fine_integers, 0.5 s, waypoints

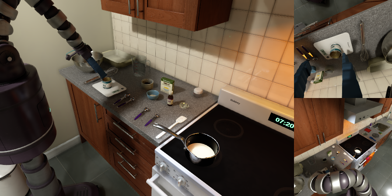R 365 419 127, 42 17 -89, -36 93 1, 116. Camera 430 -801 688, 17 82 -55, 98 -21 0
36477,41913,12707,-4839,26387,1336,11559

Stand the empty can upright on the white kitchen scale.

35203,41411,15172,-4811,26464,1198,11558
